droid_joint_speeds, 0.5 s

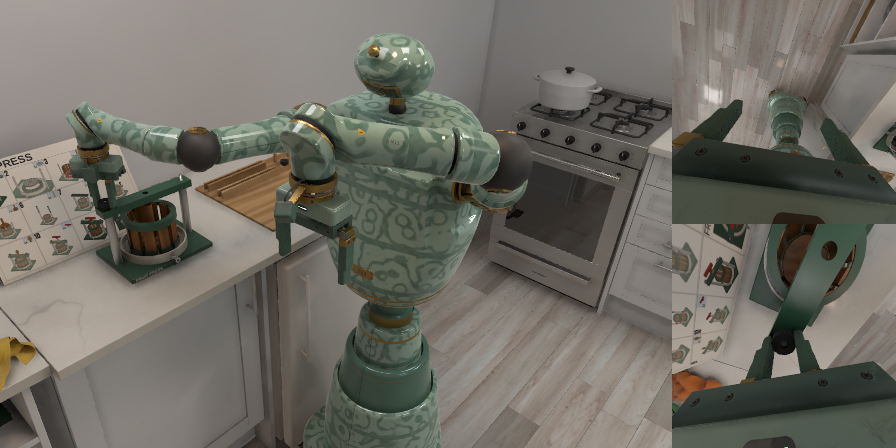R joints 99 5 88 73 49 114 31, 442 -577 200, 0 0 -100, -54 84 0, 29. L joints 130 23 -107 73 163 -121 89, 505 144 379, 0 0 -100, 0 -100 0, 110. Torso joints 395. Base. Camera 1067 614 894, -68 -52 -52, -61 79 2

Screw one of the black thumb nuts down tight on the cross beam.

[-0.26, 0.04, -0.33, -0.01, 0.12, 0.42, 1.72, 1.00, -0.01, 0.00, 0.00, 0.00, -0.01, 0.00, 0.00, 0.00, 0.002, 0.000, 0.000, 0.000]
